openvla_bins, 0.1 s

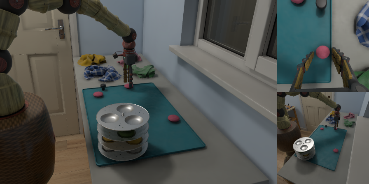R -57 -62 1449, -2 90 43, -28 -42 86, 66. Base. Camera 617, 3 -90 -43

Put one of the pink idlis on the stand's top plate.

128 130 129 129 128 128 89 128 128 128
